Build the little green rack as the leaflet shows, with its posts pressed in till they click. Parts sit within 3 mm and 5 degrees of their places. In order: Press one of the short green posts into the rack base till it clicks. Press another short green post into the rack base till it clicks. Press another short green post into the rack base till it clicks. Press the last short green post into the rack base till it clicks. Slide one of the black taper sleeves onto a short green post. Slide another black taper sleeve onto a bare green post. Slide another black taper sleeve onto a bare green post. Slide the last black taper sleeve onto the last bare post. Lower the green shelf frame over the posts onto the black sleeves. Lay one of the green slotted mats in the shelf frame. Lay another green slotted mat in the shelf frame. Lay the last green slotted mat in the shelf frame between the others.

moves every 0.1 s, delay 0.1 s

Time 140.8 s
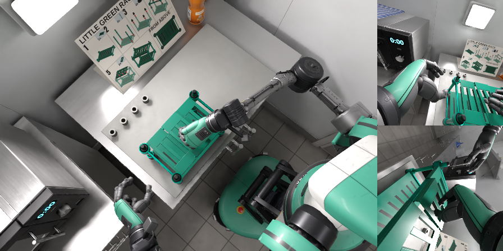C576 R497716296456582536438501421001t516535624i516557626m506545563r490543556l478542551e596702345 L462695251518567572596502474042t515482624i524425625m507424625r490460566l479461560e528688146

R501506499502500503500
R501504500502500503500
R501503500502500503500
hold
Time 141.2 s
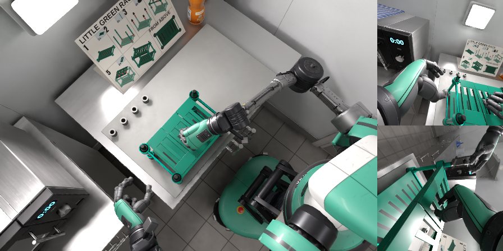C576 R497718296453579538438501421001t515535624i516557626m506545563r490543556l478542551e597703345 L462695251518567572596502474042t515482624i524425625m507424625r490460566l479461560e528688146

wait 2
Rt501506498i501493498
Rt500501500i500499500
Rt500499500i500501500
Rt500498500i500501500
Rt500498500i500502500
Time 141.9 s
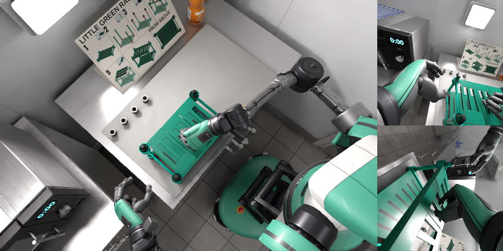C576 R497719296452578539438501421003t515534625i516559626m506545563r490543556l478542551e598704346 L462695251518567572596502474042t515482624i524425625m507424625r490460566l479461560e528688146

hold
Rt500498500
R500500500501500500500i500502499
Rt500497500
Ri499503500
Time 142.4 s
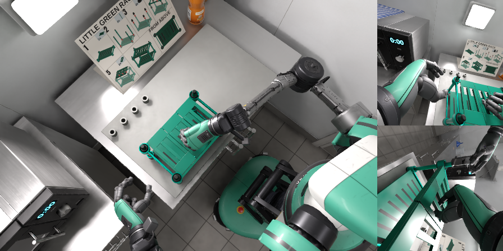C576 R497718296452578539438502421003t515534624i516559625m506545563r490543556l478542551e598704346 L462695251518567572596502474042t515482624i524425625m507424625r490460566l479461560e528688146

R500499500t500496500
R500498500t500497500i499503500m500499508r500498507l501498506
R500495501t500503499i500498499m500499511r500498510l501498508
R500490501t501509498i501493498m500500507r500499506l501499505
